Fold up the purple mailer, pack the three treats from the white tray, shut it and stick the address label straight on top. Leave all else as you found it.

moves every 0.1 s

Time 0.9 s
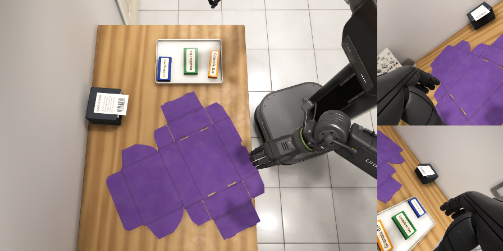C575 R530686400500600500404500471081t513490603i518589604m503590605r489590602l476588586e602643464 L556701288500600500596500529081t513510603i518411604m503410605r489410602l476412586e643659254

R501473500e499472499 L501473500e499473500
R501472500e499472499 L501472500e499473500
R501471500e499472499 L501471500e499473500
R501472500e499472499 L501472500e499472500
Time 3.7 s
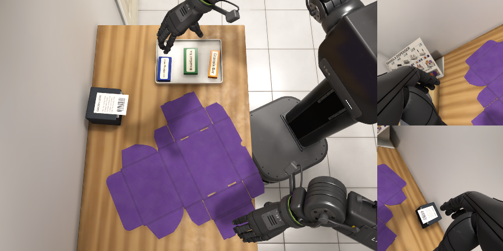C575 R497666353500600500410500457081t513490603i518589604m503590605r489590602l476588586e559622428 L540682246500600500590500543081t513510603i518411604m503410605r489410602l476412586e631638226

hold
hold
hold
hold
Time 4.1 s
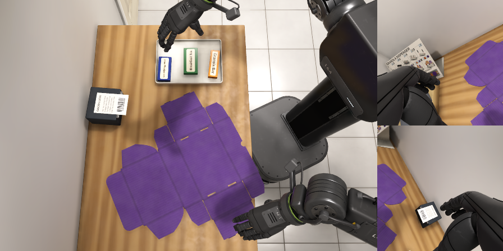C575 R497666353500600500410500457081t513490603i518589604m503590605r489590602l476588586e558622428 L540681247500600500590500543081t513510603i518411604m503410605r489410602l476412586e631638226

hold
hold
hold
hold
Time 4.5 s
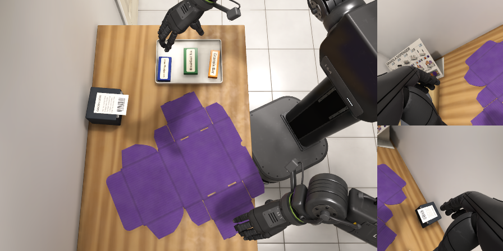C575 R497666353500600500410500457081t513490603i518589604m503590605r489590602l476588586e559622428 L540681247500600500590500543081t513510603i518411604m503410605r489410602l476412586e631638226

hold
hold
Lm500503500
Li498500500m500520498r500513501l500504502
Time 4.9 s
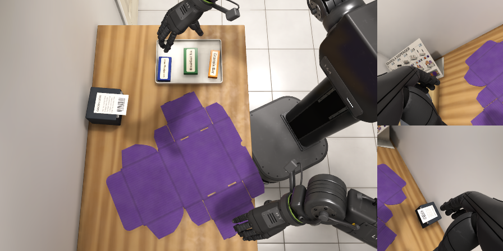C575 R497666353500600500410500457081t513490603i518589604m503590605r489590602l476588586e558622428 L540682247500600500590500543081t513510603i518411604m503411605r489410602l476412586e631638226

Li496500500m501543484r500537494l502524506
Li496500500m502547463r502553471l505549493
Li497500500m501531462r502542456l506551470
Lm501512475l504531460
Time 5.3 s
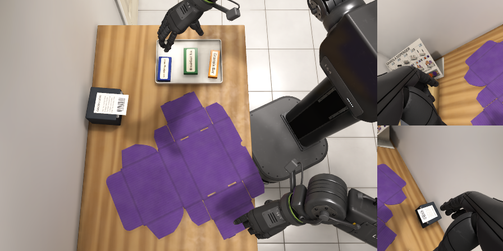C575 R497666353500600500410500457081t513490603i518589604m503590605r489590602l476588586e558622428 L540681247500600500590500543061t513510603i513411604m505462569r491466569l482466572e631638226

hold
Lm500501496l500500489
Lr500500498l500499497
Rm500497500 Lr500500498l500499498
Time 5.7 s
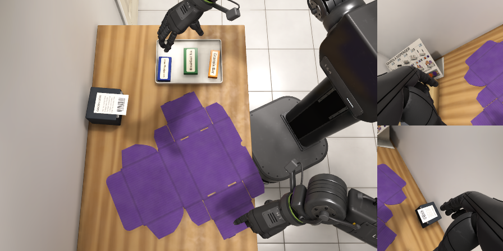C575 R497666353500600500410500457081t513490603i518589604m503590605r489590602l476588586e558622428 L540681247500600500590500543061t513511603i513411604m505463563r491467558l482468552e631638226

Ri498500500m500480498r500487501l500496502 Lm500500499l500499498
Ri496500500m501457483r500463494l502476506 Lr500500498
Ri495500500m502452463r502447471l505451493
Rm501469463r502458456l506450470
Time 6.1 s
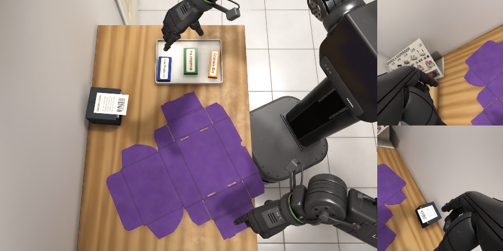C575 R497666353500600500410500457063t513490603i514589604m504542581r490543587l479551588e558622428 L540681247500600500590500543061t513511603i513411604m505463563r491467556l482467550e631638226

Rm501488476r502481462l504469460 Lr500500499
Rr501496482l501492473
Rm500499495l500500489
Rr500500498
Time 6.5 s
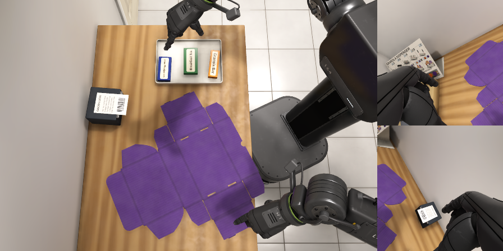C575 R497666353500600500410500457060t513489603i513587604m505537564r492533559l482532553e558622428 L540681247500600500590500543061t513511603i513411604m505463563r491467556l482467550e631638226

R500499504m500500497r500500496l501500496
R496498513499503501500l500501497
R490497528497506501500r500500498e506508516
R484498546494510501500e511515526
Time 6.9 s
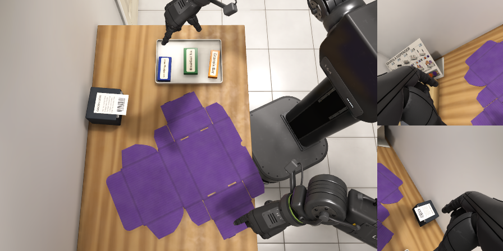C575 R495666358499600498408499460060t513489603i513587604m505537562r492534556l482533550e559623430 L540682246500600500590500543061t513511603i513411604m505463563r491467556l482467550e631638226

R480502563492513500500e515523536
R479510576489515499500e517534543
R480523581487515498500e518546547
R482539578485514495500e514560546
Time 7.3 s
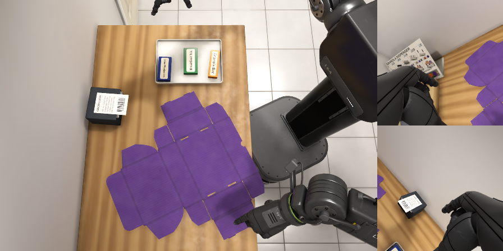C575 R488669382499599485403496476060t513489603i513587604m505537562r492534556l482533550e565633444 L540681247500600500590500543061t513511603i513411604m505463563r491467556l482467550e631638226

R485556564484511493500e508572540
R488572541483505491500e498580529
R489583512484495491500e487587516
R486590482487482495500e473590499
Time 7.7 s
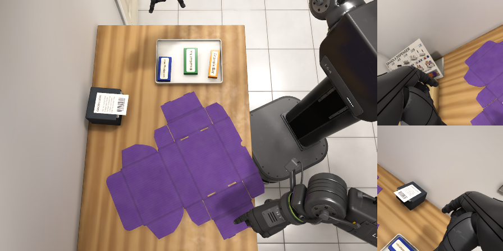C575 R483692394508594466402501480060t513489603i513587604m505537562r492534556l482533550e566658455 L540681247500600500590500543061t513511603i513411604m505463563r491467556l482467550e631638226

R484591451490469501500e460588480
R485586424493460508500e452580463
R489574401496455513500e447565448
R496559387500454518500e445547437
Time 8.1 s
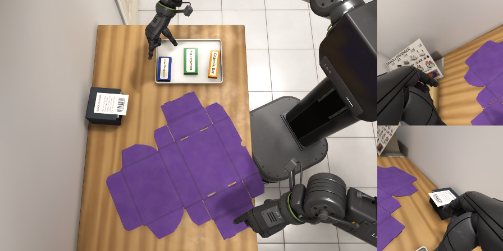C575 R478720371517592464420492440060t513489603i513587604m505537562r492534556l482533550e552685446 L539681247500600500590500543061t513511603i513411604m505463563r491467556l482467550e631638226

R502544384503455522500e447531431
R507530390504457524500e454516432
R510519403505461525500e461503437
R511511419505467523500e469496444
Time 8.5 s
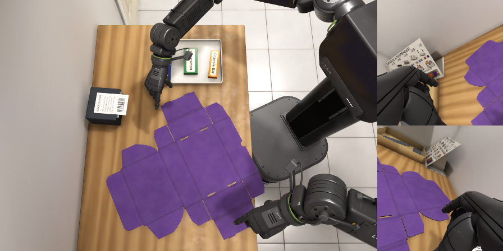C575 R480731336508596475461480410060t513489603i513587604m505537562r492534556l482533550e536693425 L540682246500600500590500543061t513511603i513411604m505463563r491467556l482467550e631638226

R510505438505474520500e477492455
R507502457504482515500e485494467
R505500475502489509500e491496479
hold
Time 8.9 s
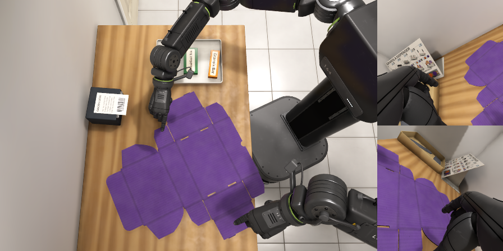C575 R481732323498598480482480404060t513489603i513587604m505537562r492534556l482533550e530691413 L540682246500600500590500543061t513511603i513411604m505463563r491467556l482467550e631638226

hold
hold
hold
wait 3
R502498501
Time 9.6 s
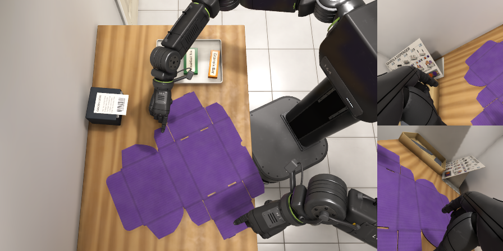C575 R481732322497598479484479404060t513489603i513587604m505537562r492534556l482533550e530690412 L540681247500600500590500543061t513511603i513411604m505463563r491467556l482467550e631638226

hold
hold
hold
R498507499t500502501i500498501 L494510498500507502500t500498501i500502501
R495515498t500507501i500493499 L486521495500515503500t500493501i500507501
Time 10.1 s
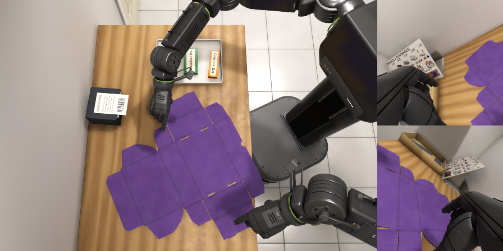C575 R481732322497598479484479404060t513490603i513587605m505537562r492534556l482533550e530690412 L539682247500600500591500542061t513510603i513411604m505463563r491467556l482467550e631638226

R492521496t500510498i500488493 L480531493500521505500t500490499i500511497
R491523495t500512494i500488489 L477533491500523506500t500488494i500512492
R491523495i500490488 L477534492500523506500i500509489
R492523496i500497494 L477534492500523506500i500507488
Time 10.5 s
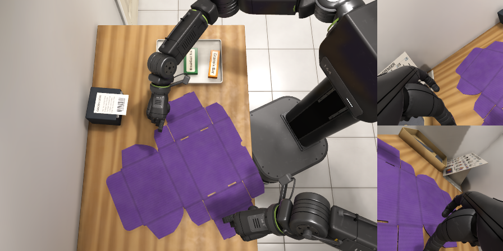C575 R478740320497598479484479404035t516507603i513571595m505537562r492534556l482533550e530694408 L532692244495600501598505519036t516494603i513427598m505463563r491467556l482467550e629646223

R492523497i500497496 L478534493500523506500i500503494
R492523496t498496491 L478534492501523506500t499504491i500503496e485524497
R492524496t499500488 L479535492501523506500t499500488
R492523495 L480536492500523506500
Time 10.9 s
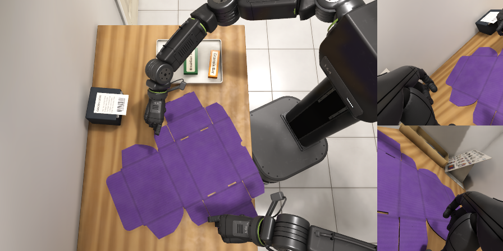C575 R475747319497598479484479404034t513506597i513569591m505537562r492534556l482533550e530698403 L524704242490599504599510493035t513494597i513431591m505463563r491467556l482467550e625654222

R491523496t500503494 L481538494500522506500t500496494
R491523496t500501500i500498500 L482540494500521506500t500499501i500502500
R492523496t500506500i501493499m500500498r500500498l500500499 L482547494500517505500t500494500i501507499m500500498r500499498l501500498
R493522496t500502498i500501500m501500500r500501500l501500500 L482555494500513504500t500499499i499500500m501500500r500499500l501500500
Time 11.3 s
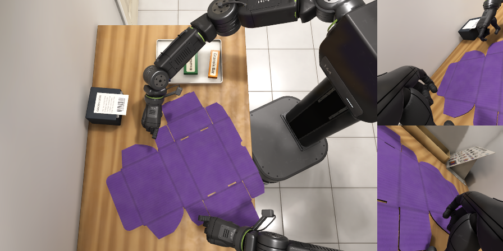C575 R472755317497598479484479404030t513509593i513566591m505537562r492534555l482533550e530702396 L518717239486599507594516470030t513491594i513434591m505463562r491466555l482467550e619666222

R495516498i500502500m500500501r500500501 L484561495500510503500t500499497i500498500e476545510
Rt500499498m500500501r500500501l500500501 L486564496500508503500m500500501r500500501l500500501e475545513
L488565496500507503500i500498500
L489565497500507503500
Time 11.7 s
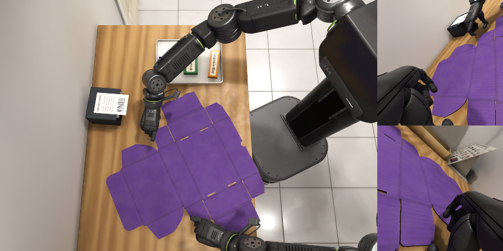C575 R470760316497598479484479404030t513511591i513568591m505537563r492534556l482533550e531704392 L512735238484598509590518461030t513490591i513432591m505463562r491466556l482467550e611680225

L490566497499508502500
L491562498499508502500
L494545499
L498525500
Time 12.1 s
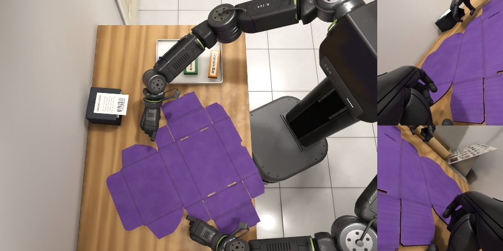C575 R470760317497598479484479404030t513510591i513568591m505537562r492534556l482533550e531704392 L509756236483598510586520453030t513490591i513431591m505463563r492466556l482467550e604696234

hold
hold
hold
hold
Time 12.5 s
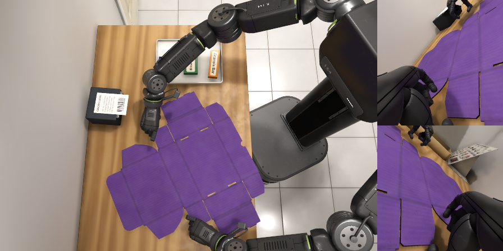C575 R470760317497598479484479404030t513510591i513568591m505537562r492534556l482533550e531704392 L508760236482598510585520452030t513490591i513431591m505463563r492466556l482467550e603698235

hold
L501498501
L502497502
hold
hold
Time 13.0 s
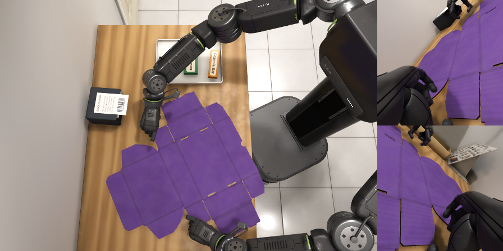C575 R470760317497598479484479404030t513510591i513568591m505537562r492534556l482533550e531704392 L508760236482598510585520452030t513490591i513431591m505463563r492466556l482467550e603697235

hold
hold
R503504500500500501500 L502504503
R504510499 L502510505
R505514499 L502514507501500501500
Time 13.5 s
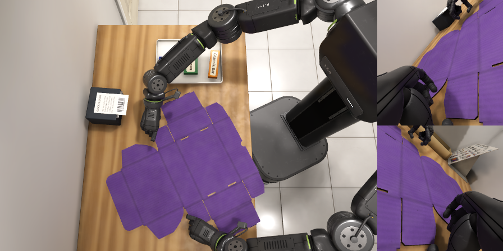C575 R470760316496598479484479404030t513510591i513568591m505537562r492534556l482533550e531704391 L508760237482598510585520452030t513490591i513431591m505463563r492466556l482467550e603698235

R505515499 L501515507
R504511500500501500500 L501511505
hold
hold
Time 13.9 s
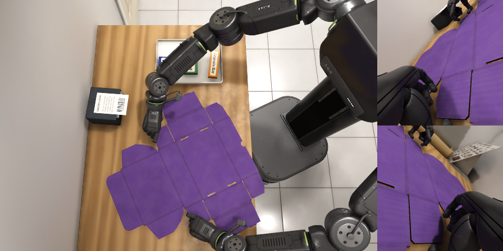C575 R472764316496598480484479404029t512511590i513568591m505537562r492534556l482533550e532706390 L509764238481598511585522452030t512489591i513431591m505463563r492466556l482467550e603700237

hold
R500503500500500500500t502498500
Lt502501500
R502502498 L500502503
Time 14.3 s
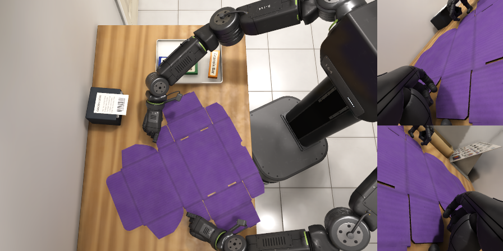C575 R471764316496598480483480403029t512511590i513568591m505537562r492534556l482533550e532706390 L509764238482598510585521452030t512489591i513431591m505463563r492466556l482467550e602700237

R504501494 L499501507
R505500493t503498500 L498500508
Lt503501500
R504499496t503499500 L499499505e497497500
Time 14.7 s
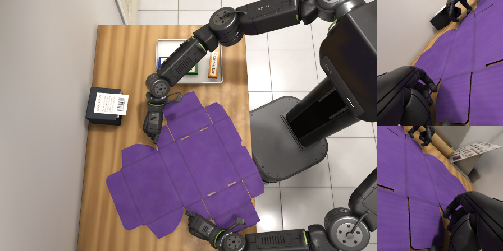C575 R472764315496598480483480403031t511509591i513568591m505537562r492534556l482533550e532706390 L508764240482598510585521452031t511491591i513431591m505463563r492466556l482467550e602700237

R503497497t504500500 L500497504
R503494497e497496501 L500494504t504499500
R503490498t505501500 L500490504
R503486498t505502499 L500486505t505497499
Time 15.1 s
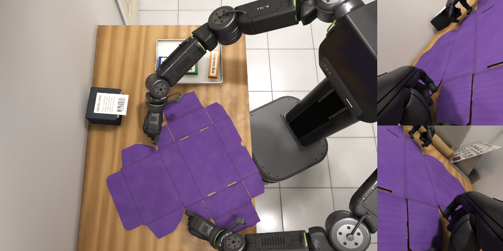C575 R472763314496598480484480403033t511507592i513568591m505537562r492534556l482533550e531705391 L508763240482598511585521452033t511492592i513431591m505463563r492466556l482467550e603699235

R505484497t505503499 L500483505
R505482494t505504499 L499481507
R506481492 L498481509t505496498
R507480489t506505498 L496480512
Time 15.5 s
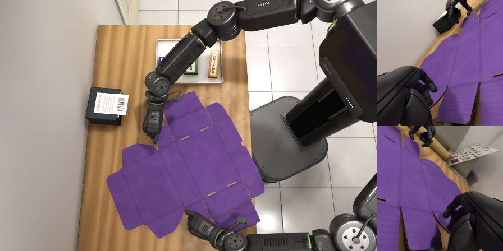C575 R472758314496598480484480403033t512508592i513568591m505537562r492534556l482533550e530703393 L507757241481598510585521452032t512491591i513431591m505463563r492466556l482467550e604695233

R508480487 L495481514
R509481483t506505498 L493482516t505497499
R510485481 L492484519
R511488478 L491487521t505498499
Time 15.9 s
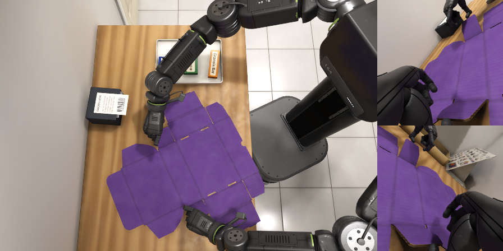C575 R475750310495598480484480403028t513512590i513568591m505537562r492534556l482533550e529699393 L506750245481598510585521452029t513488590i513431591m505463563r492466556l482467550e603691232

R512492476 L490491523t504499499
R513496474 L489495525
R513501473t503498500 L488500527t503502500
R514506472500502500500t502497500 L488505528500499500500t502503500e485497511
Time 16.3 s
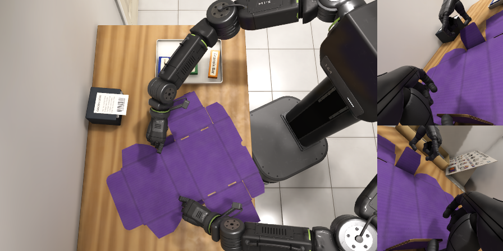C575 R478747302496598480484480403025t516515589i513568591m505537562r492534556l482533550e528698390 L502747252482598511585521452026t515485589i513431591m505463563r492466556l482467550e600689234

R513511472500504500500t501495501 L487510528500496500500t501505501
R512517472499507500500t499493501e501502483 L486516528500493500500t500506501
R510519473499510500500t498494501 L487521526500490500500t498508501
R510518478499512501500t498496500 L489518522500489501500t498504500
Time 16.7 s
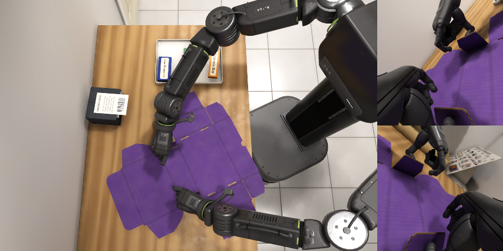C575 R481752293495598481477480405030t516510591i513568591m505537562r492534556l482533550e528698385 L497751260482598510588520457031t516490591i513431591m505463563r492466556l482467550e595688238

R510520483499512501500t498498500 L493520518500488501500t498503500
R507522489499512501500t498499499 L495522512500488501500t498501500
R503522493500511500500 L497521507500489500500
R501518497500509500500t499500499 L498518503500491500500
